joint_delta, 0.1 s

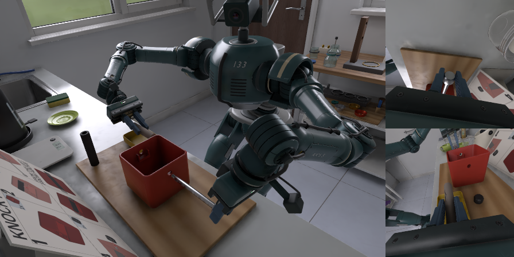R joints 101 50 -105 100 -22 44 -75, 472 -57 79, -1 91 -42, 100 1 1, 22. L joints 80 53 -50 72 91 -103 -73, 548 359 91, 16 -34 -93, 99 0 17, 26. Torso joints 247. Base. Camera 806 594 512, -55 -65 -53, -73 68 -7

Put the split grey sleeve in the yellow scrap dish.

R497502500502499499498494 L500500501500502500500488 B500500500
